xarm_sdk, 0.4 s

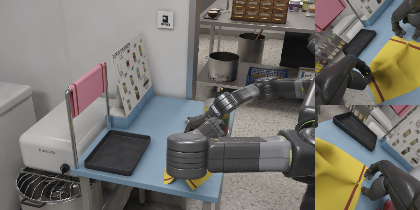R 472 -86 869, 2 -4 -100, 99 14 1, 27, tips 15 26 124, 24 68 125, 6 68 125, -10 40 66, -21 39 60. L 432 110 889, 1 -4 -100, -99 13 -2, 0, tips 16 -44 122, 23 -57 125, 6 -54 124, -10 -43 56, -22 -42 51. Base. Camera 15 1025 1642, 45 -77 -45, -87 -50 0
right.set_servo_cartesian([472.4, -86.4, 868.6, 179.3, 2.4, 97.9])
right.set_gripper_position(242)
right.move_thumb(14.8, 25.8, 124.0)
right.move_index(23.5, 68.1, 125.1)
right.move_middle(6.1, 68.3, 125.0)
right.move_ring(-9.7, 40.0, 66.1)
right.move_little(-21.1, 38.9, 59.6)
left.set_servo_cartesian([432.4, 110.2, 888.7, -179.1, -2.2, -97.7])
left.set_gripper_position(0)
left.move_thumb(16.2, -44.4, 122.0)
left.move_index(23.0, -56.6, 125.0)
left.move_middle(5.6, -54.0, 123.5)
left.move_ring(-9.8, -42.7, 56.2)
left.move_little(-22.2, -42.3, 51.3)
base.move(0.0, 0.0, 0.0)

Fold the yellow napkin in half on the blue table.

right.set_servo_cartesian([472.4, -84.3, 873.9, 178.9, 2.5, 98.4])
right.set_gripper_position(356)
right.move_thumb(14.8, 19.6, 124.0)
right.move_index(23.5, 74.3, 125.1)
right.move_middle(6.1, 75.1, 125.0)
right.move_ring(-9.7, 40.0, 66.3)
right.move_little(-20.7, 39.0, 60.0)
left.set_servo_cartesian([432.3, 108.8, 901.4, -178.7, -2.2, -98.2])
left.move_thumb(16.5, -53.7, 118.3)
left.move_index(21.8, -50.3, 122.5)
left.move_middle(5.5, -50.8, 121.7)
left.move_ring(-9.9, -42.9, 56.0)
left.move_little(-21.8, -42.1, 51.5)
